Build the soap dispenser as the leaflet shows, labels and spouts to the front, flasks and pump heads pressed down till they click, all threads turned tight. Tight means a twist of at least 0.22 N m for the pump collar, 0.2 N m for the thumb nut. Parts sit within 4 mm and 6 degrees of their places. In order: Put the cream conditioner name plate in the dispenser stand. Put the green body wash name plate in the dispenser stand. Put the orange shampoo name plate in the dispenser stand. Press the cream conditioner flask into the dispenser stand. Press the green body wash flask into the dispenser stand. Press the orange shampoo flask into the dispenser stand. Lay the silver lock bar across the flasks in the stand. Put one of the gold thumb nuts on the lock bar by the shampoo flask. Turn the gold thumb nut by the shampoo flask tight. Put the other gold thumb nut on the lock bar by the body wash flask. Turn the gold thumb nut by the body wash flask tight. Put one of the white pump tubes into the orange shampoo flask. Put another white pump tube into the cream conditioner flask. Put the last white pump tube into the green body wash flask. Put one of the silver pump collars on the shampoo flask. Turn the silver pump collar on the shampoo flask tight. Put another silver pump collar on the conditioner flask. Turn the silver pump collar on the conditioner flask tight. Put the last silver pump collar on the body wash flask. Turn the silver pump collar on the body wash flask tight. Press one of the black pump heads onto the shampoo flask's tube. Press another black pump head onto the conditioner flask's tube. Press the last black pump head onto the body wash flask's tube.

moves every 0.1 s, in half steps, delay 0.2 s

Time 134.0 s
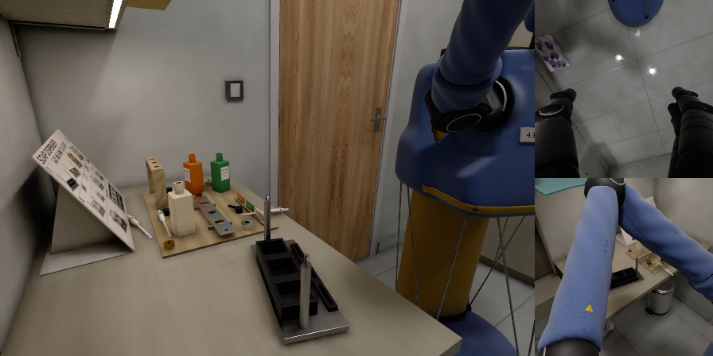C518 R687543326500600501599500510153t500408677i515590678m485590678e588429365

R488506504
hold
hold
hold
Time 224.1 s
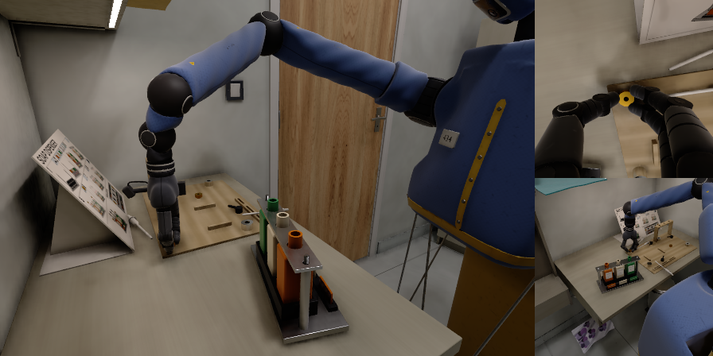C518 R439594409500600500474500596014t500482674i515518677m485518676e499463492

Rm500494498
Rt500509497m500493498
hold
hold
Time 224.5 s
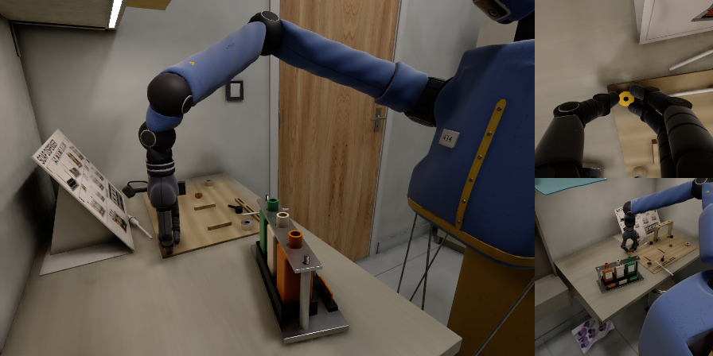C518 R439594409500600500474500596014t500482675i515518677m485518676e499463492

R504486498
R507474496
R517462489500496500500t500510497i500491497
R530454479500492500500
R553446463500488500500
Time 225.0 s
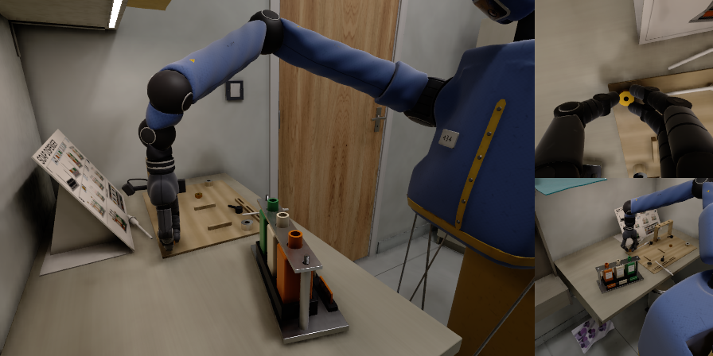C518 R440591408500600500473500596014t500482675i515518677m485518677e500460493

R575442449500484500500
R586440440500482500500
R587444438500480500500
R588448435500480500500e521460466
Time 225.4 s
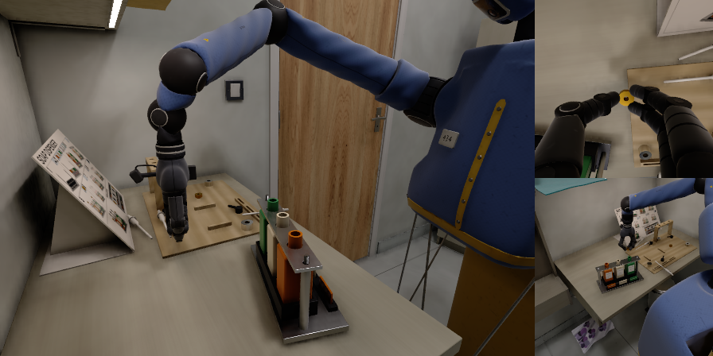C518 R452579399499600499464500593014t500482675i515518677m485518677e504452491

R589450437502480499500
R592450435502480499500
R590452436499480498500
R588452435499480498500
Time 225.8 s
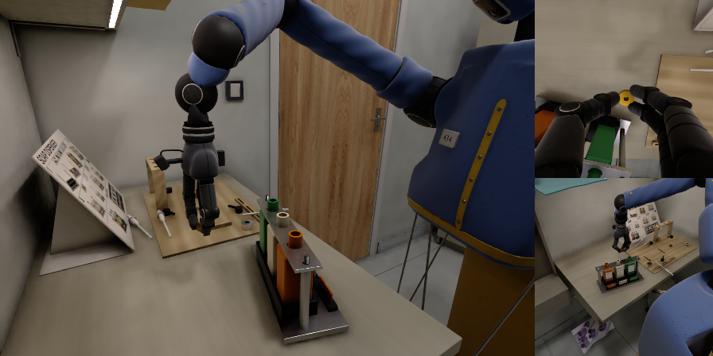C518 R470568386498600500450499587014t500482675i515518677m485518677e509442483

R585452434500480500500
R589454432502480499500
R589456430501480497500
R588460428499480498500e527472445
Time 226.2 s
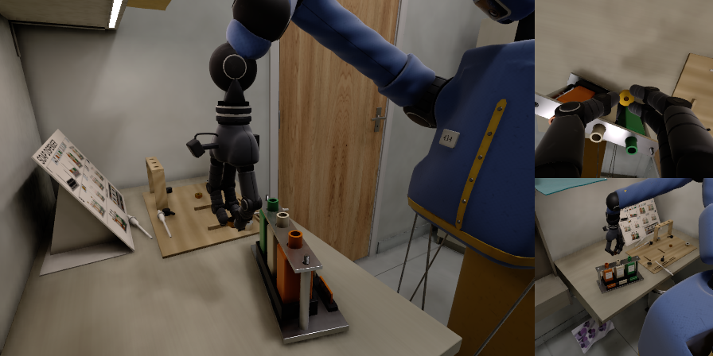C518 R489558372498600499437499578014t500482675i515518677m485518677e515435474

R588466430499480498500
R582474433500482500500
R573488438501486497500
R551506455501490497500
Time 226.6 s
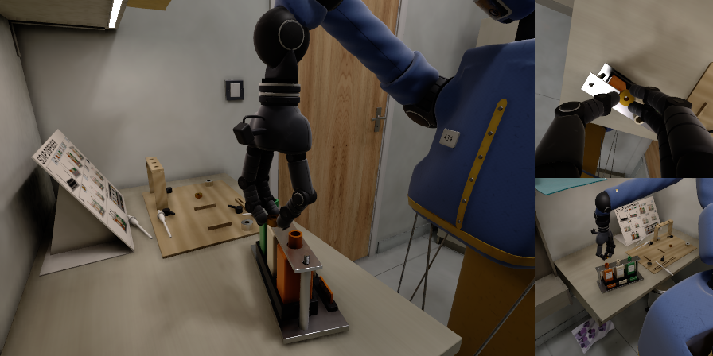C518 R508550357498600499427499568014t500482675i515518677m485518677e521429461

R527518474499494498500
R512522489
R505518497
hold
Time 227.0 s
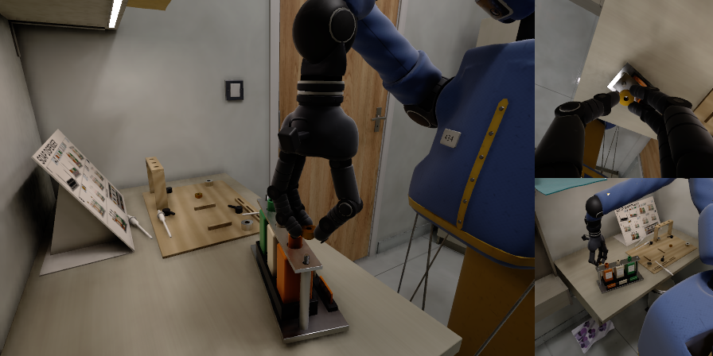C518 R517552348499600500422500563014t500482675i515518677m485518677e522430455

R502500499
hold
R502498499
hold
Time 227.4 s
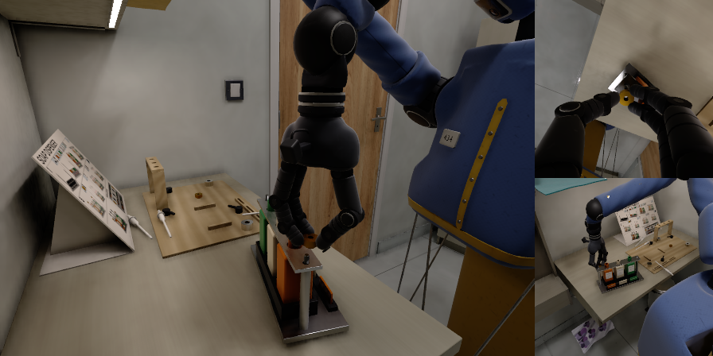C518 R517554348500600499422500563014t500482675i515518677m485518677e521431455

hold
R501498497
R499500494499500503500
R497502490
R497504490499500503500
R498504492
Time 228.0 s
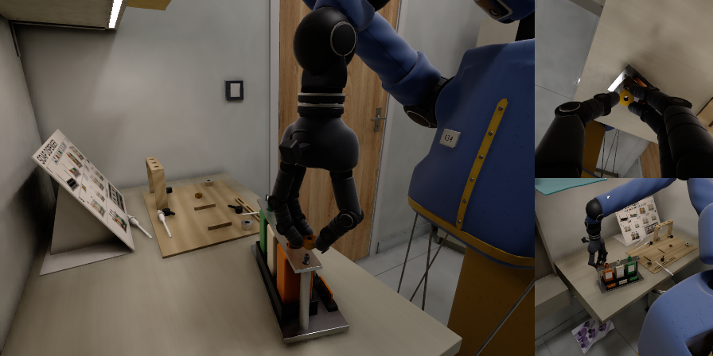C518 R516555347499600499422500563014t500482675i515518677m485518677e521431454

R500506496
R501508497
R502510499
R504510500
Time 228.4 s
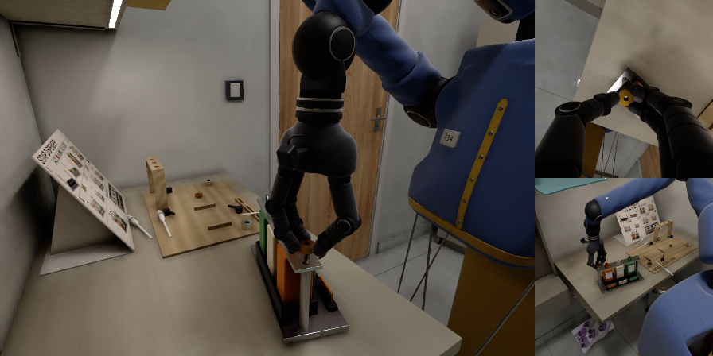C518 R515557347498600498422500563014t500482675i515518677m485518677e520433453

R504510500
R502508499
R501506497
R502506499
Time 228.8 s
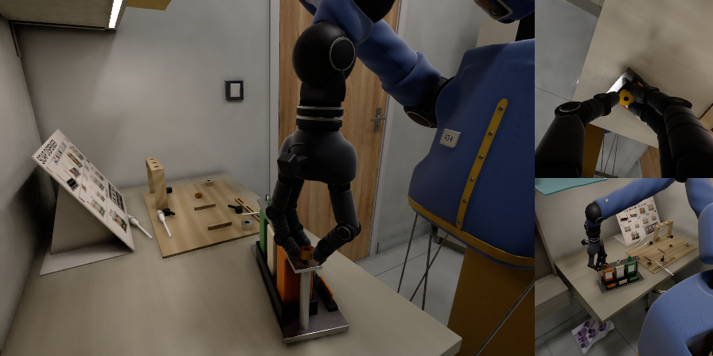C518 R516559347498600498422500563014t500482675i515518677m485518677e520434453

R502498499
hold
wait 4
R502498499500518500500
R501498497500542500500
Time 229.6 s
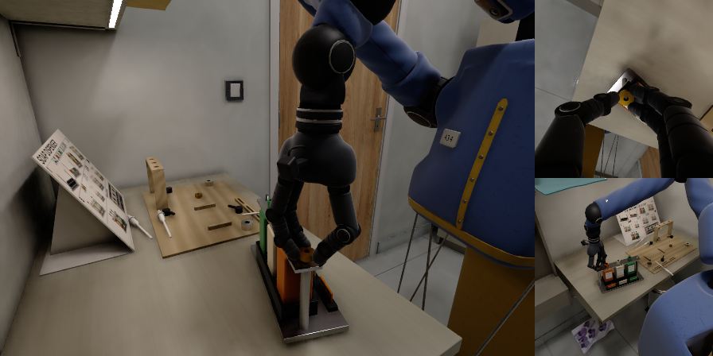C518 R516559347498600498422500563014t500482675i515518677m485517677e519434452

R501498497500568500500t500508497i500493498m500495499
R499498498500588500500t500507497i500494498m500496499
R499500498500598500500
R499500498500600500500t500507497e482532492
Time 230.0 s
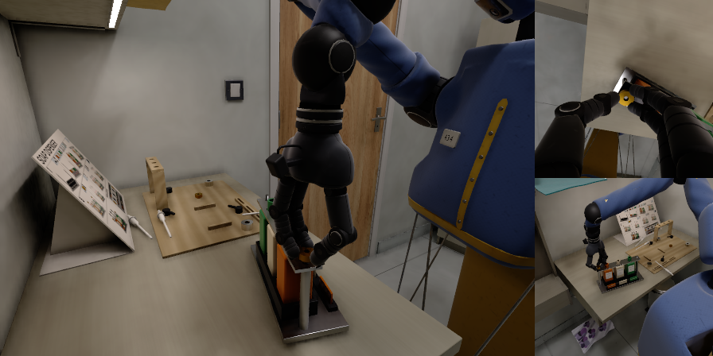C518 R515559346498600499452500587014t500482675i515518677m485518677e516439452

R499500498500600500500i500495498
R500500500501600502500m500497499
R498500501500598500500
R498500501500598500500
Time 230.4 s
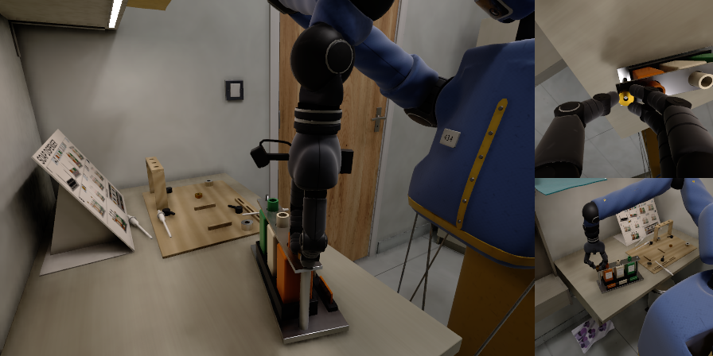C518 R515559346498600501524500597014t500481675i515518677m485518677e512446452

R499500503500598500500t500507498e485530497
R502500504500600500500
R502500504500600500500
R502500504502596499500e497506499
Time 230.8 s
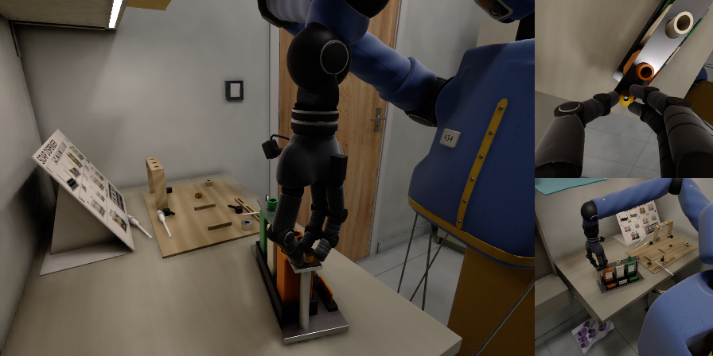C518 R514559346499600502584500555014t500481675i515518677m485518677e508452452

R502500504502592499500e504492500
R504498503500588500500
R504498503500588500500e487522509
R504500503500586500500e499498507
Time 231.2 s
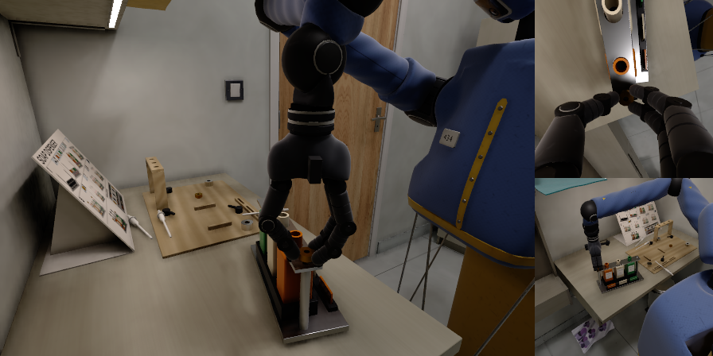C518 R514559347501600502599499487014t500481676i515518677m485518677e507454453

R505500502500584500500e501494506
R506498503500590500500
R505500502499594498500e484530508
R507500501499590498500e495506507
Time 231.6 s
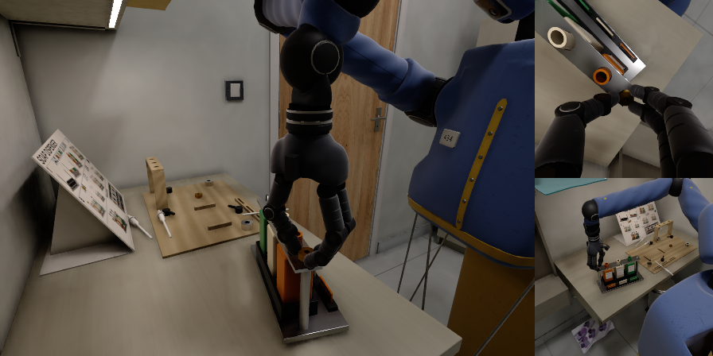C518 R514559348502600501570500429014t500482676i515518677m485518677e506455455

R507498501500586500500e503492505
R507498501500584500500
R506500499499584498500e489522506
R506500499499586498500e495510503
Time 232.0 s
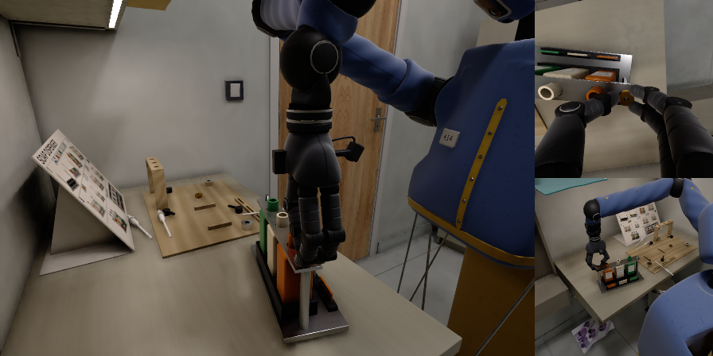C518 R515559348502600500511499401014t500482676i515518677m485519677e506456456

R505498497500586500500e503490501
R505498497500590500500e500500500
R505500497500588500500
R504500498500554500500
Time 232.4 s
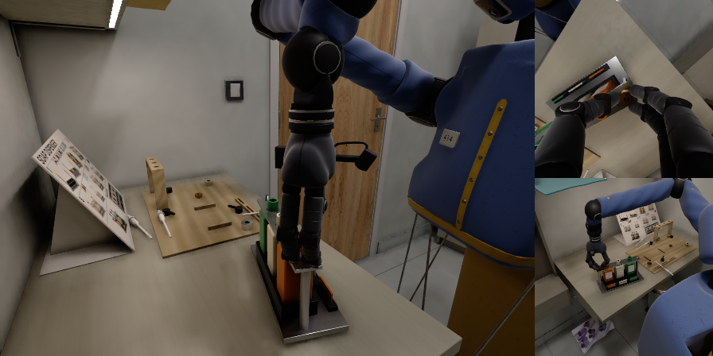C518 R515559348502600498448499414014t500482676i515518677m485519677e505456457

R504498498500518500500
hold
hold
R504500498500496500500t500504498i500496499m500496499e504488500
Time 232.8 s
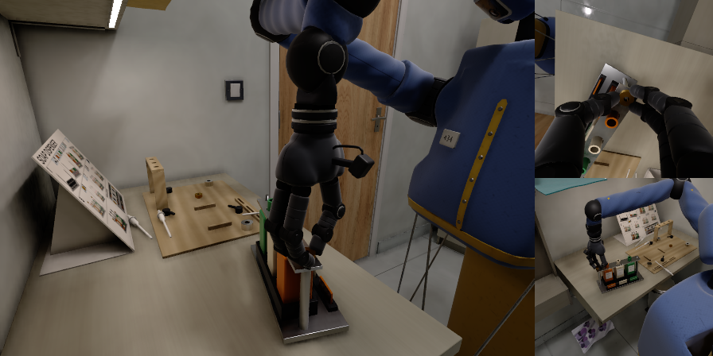C518 R516559348501600498423499436014t500482676i515518677m485519677e504458457

R504498498500490500500t500501500i500499500m500499500e512474501
R502496499500472500500t500499500i500501500m500501500e512474498
R502496499501450502500t500498500i500502500m500502500
R502494499501428502500t500497500i500503500m500504500
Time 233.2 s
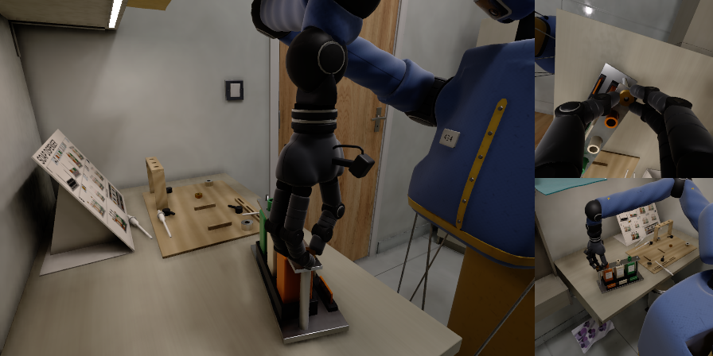C518 R516559348501600498427499432015t500481676i515519678m485519677e507454457

R500494500501412502500
R500494500501406502500t500498500
R501496497501404502500e519470492
R498496496501402502500t500498500m500499500
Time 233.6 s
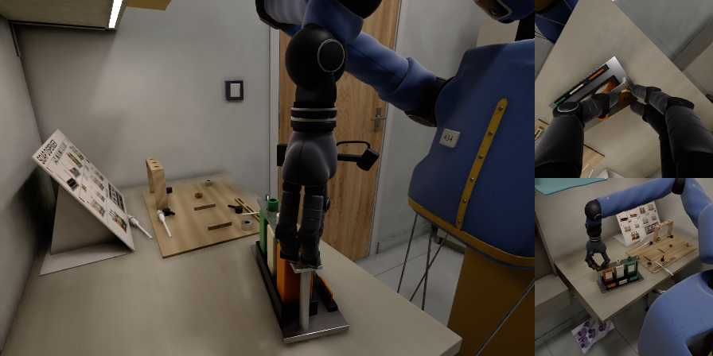C518 R515559348501600499475499403022t500479676i515522678m485523677e509449456

R501496497501404502500t500498500i500501500m500500501
R499498498501404502500t500497500e520470491
R501498497501402502500m500501500
R501496497500404500500t500499501i500501500e523468492
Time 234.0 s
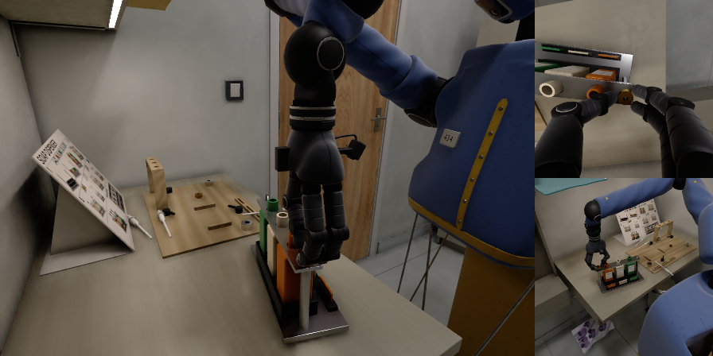C518 R515558348501600500546499411024t500476676i515523678m485523678e514441454

R501498497500402500500m500501500
R500496496500400500500
R503498496500400500500e527468488
R503498496500400500500
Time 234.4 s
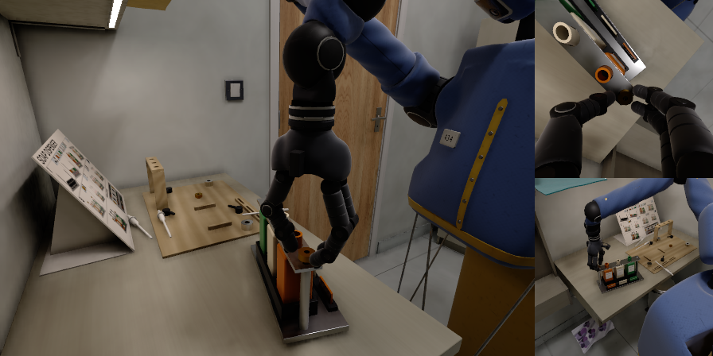C518 R514559348501600500594499466027t500475677i515524678m485524678e519434452

R503496496499400503500
R503496496498400501500e531468486
R504498498500398500500
R505498497500396500500
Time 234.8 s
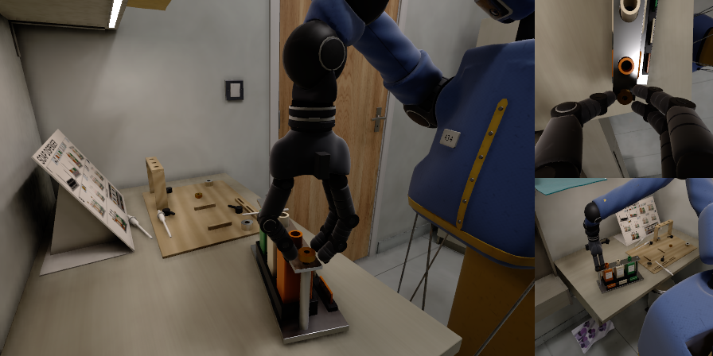C518 R514558347500600500592500539027t500475677i515524678m485524678e527426449

R505498497500396500500e538468482
R504496498500394500500
R504496498498394501500
R504498500498394501500
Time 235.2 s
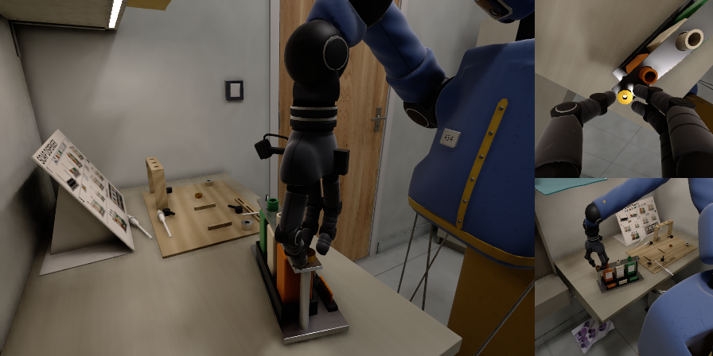C518 R515559347500600501537499593027t500475677i515524678m485524678e536418445

R504498500501394502500e544470476
R504498500501394502500
R504498500500394500500e544474476
R505500502500396500500
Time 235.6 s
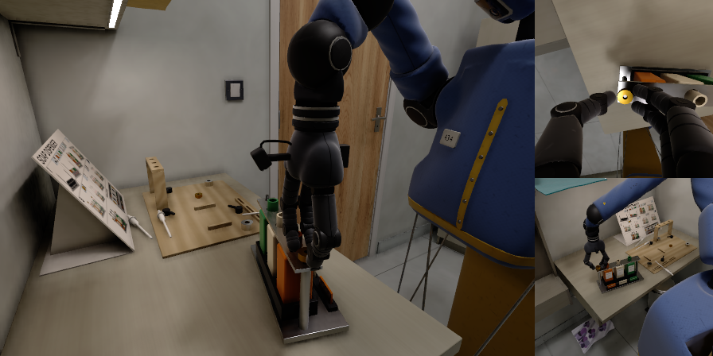C518 R515558346499600501459499591027t500475677i515524678m485524678e545412440

R504500503500396500500
R504500503500400500500
R503500501500408500500
R501500502500422500500
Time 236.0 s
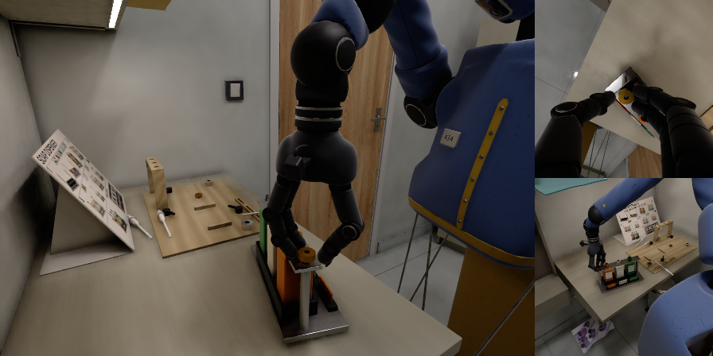C518 R516559347499600500406499535027t500475677i515524678m485524678e555406435

R501500502500454500500e505500493
R502498499
hold
hold
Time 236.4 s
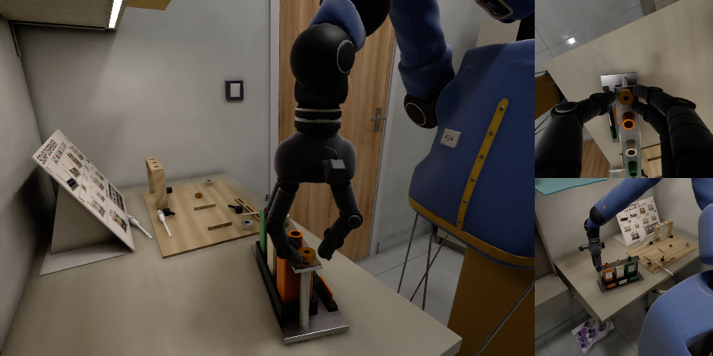C518 R516559347500600500401500490027t500475677i515524678m485524678e558405433

R503498501500502500500t500505500i500495500m500495500e487506505
R503498501500504500500e478510510
R502498499500506500500t500505500m500495500
R502498499500510500500t500505500i500495500m500495500
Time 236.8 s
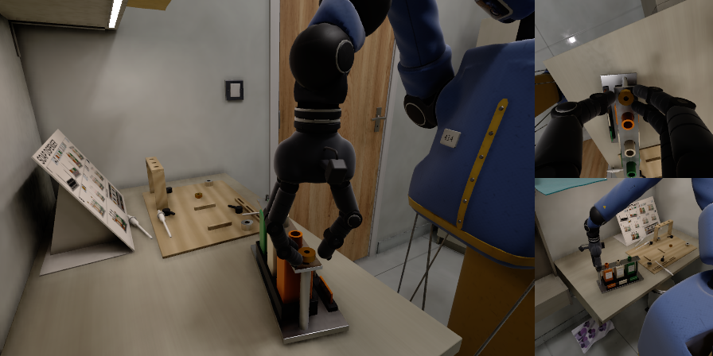C518 R516559347500600500400500491023t500477677i515522678m485522678e556406435

R504498498500518500500i500501500m500495500
R504498498500528500500t500503498i500498499m500498499
R502498499500546500500t500506497i500496498m500496498
R501498497500566500500t500507497i500493498m500494497
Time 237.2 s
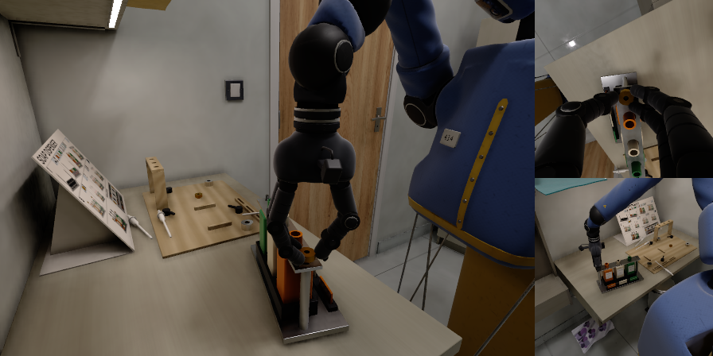C518 R516559347500600500400500501016t500481677i515520678m485519679e554407436

R501498497500584500500t500505498i500495498m500495498
R501498497500598500500t500507497i500495498m500495498
R501498497500604500500t500508497i500494498m500494498e455530517
R501498497500604500500
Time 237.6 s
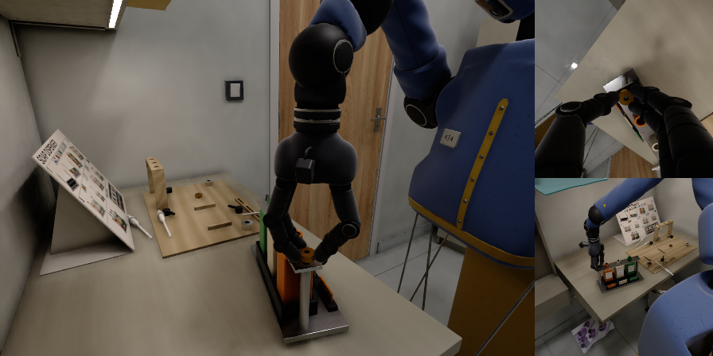C518 R516559347500600500415500553015t500481676i515519678m485518678e545411441

R500498500500604500500
R500498500500606500500e456534515
R500498500500606500500
R500498500500604500500
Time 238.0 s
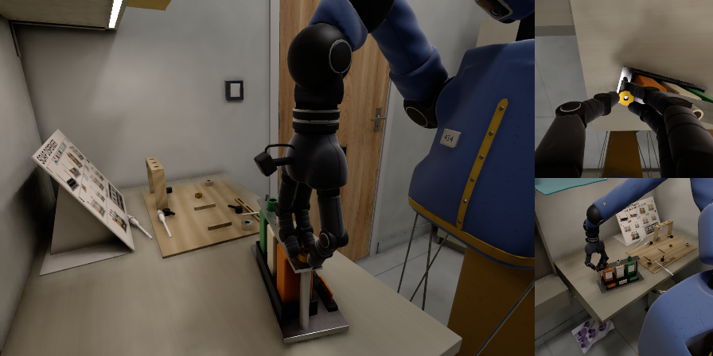C518 R515559346500600500478500597014t500481676i515518677m485518678e536418445

R501498502502604499500
R501500502502606499500e464538508
R501500502500604500500
R502498504500602500500
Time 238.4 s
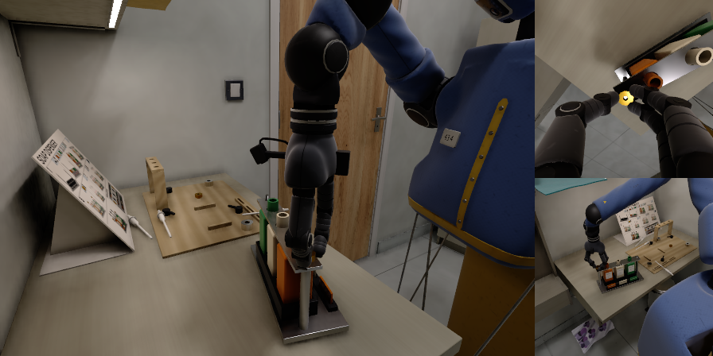C518 R514559346501600500553500585014t500481676i515518677m485517678e527426449

R502500504502600499500e468538508
R504500503502600499500
R504498503500600500500
R504498503500600500500e472538508
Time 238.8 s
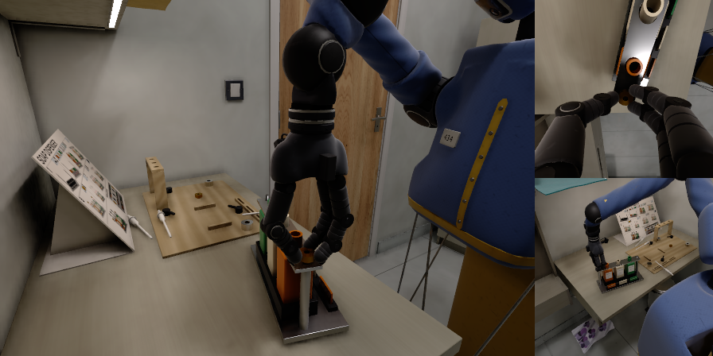C518 R514559347501600500597499524014t500481676i515518677m485517678e520434452

R504500503500600500500
R505500502502600499500e475536504
R505498502502600499500
R505500502500598500500e477536503
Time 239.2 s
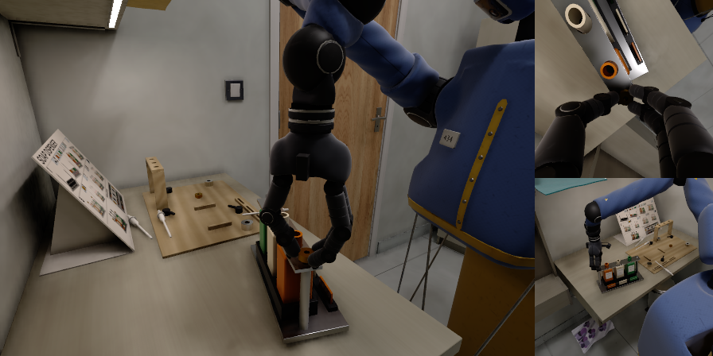C518 R514559347500600499587499451014t500481676i515518677m485518678e514441454

R507500501500596500500
R507498501500596500500e482532500
R506500499500596500500
R506500499500594500500e484530500
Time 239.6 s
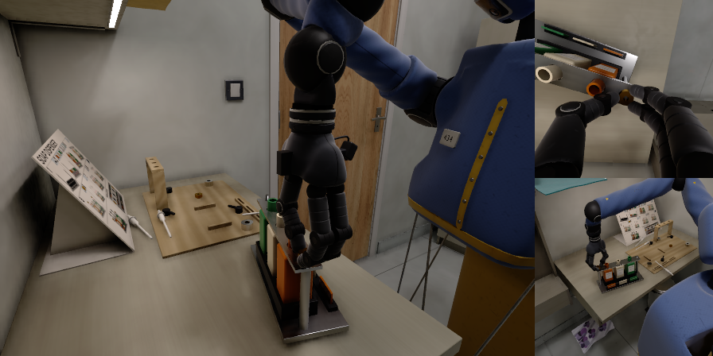C518 R514559348500600499531499405014t500482676i515518677m485518678e510448455

R506500499499596498500
R507500496500594500500
R505500497500564500500e493518495
hold
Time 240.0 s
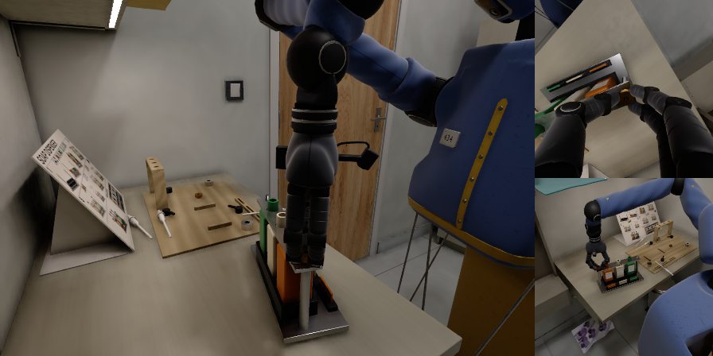C518 R515559348500600499460499408014t500482676i515519677m485518678e506455455

R504498498500504500500
hold
Rt500506498i500496499m500495499
R504498498500496500500t500503499i500498499m500498499e503496496
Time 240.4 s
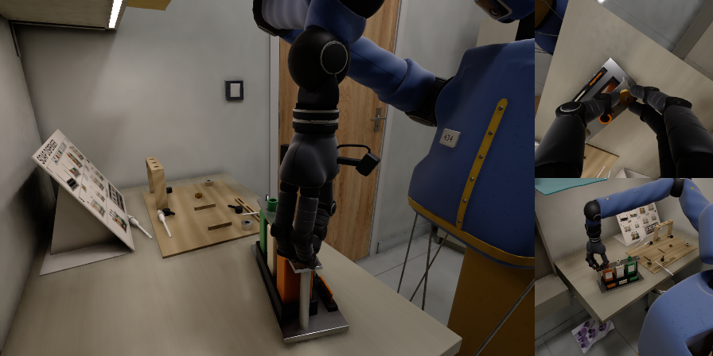C518 R515559348500600499443499418014t500482676i515518677m485518678e506455456

R502498499500492500500t500499500i500501500m500501500e510484497
R502498499500474500500t500498500i500502500m500502500e514474497
R502496499500454500500t500497500i500503500m500503500
R501494497500434500500t500496500i500504500m500504500
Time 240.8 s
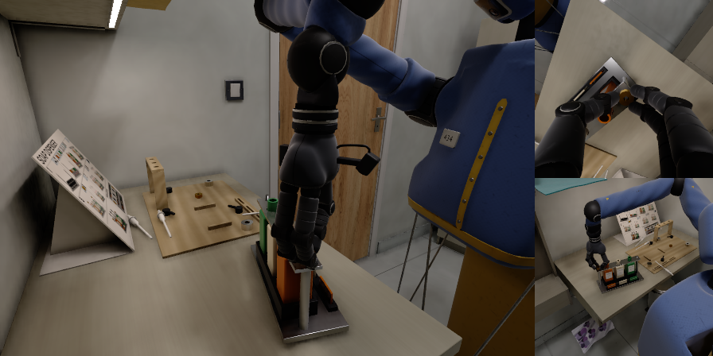C518 R515559348500600499451499413017t500480676i515520678m485519678e508451455

R499494498501416502500i500502500
R499494498501406502500m500503500
R502494499500402500500t500498500m500501500e516474496
R501496497500400500500i500501500
